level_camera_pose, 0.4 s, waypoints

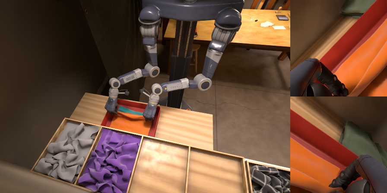R -288 933 557, -1 100 -4, -34 -4 -94, 0, tips 16 37 124, 25 47 125, 6 48 126, -10 43 56, -22 42 51. L -45 931 504, -2 100 -4, 47 4 88, 0, tips 14 -39 124, 24 -46 124, 6 -47 125, -10 -43 56, -22 -42 51. Base. Camera 1017, -6 80 60, 100 7 0
R428733389499600496466496406000t500500500i500500500m500500500r500500500l500500500 L489733376498600496547504588000t500500500i500500500m500500500r500500500l500500500 B500500500

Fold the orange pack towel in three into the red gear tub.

R430741398502600504466505406000t506543474i491479488m497479485l501499500 L491741385503600504547495588000t507457474i492519489m497520486
